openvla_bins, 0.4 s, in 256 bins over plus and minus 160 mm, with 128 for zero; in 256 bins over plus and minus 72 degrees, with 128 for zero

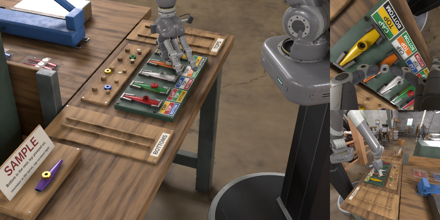R 19 -175 1810, 7 88 48, 46 40 -79, 27, tips 0 -26 158, 30 123 158, 0 24 160, -30 124 157. Base. Camera 976, 1 -80 -60

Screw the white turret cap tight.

128 128 128 128 128 128 32 128 131 128 128 128 128 128 125 128 128 128 128 128 128 128
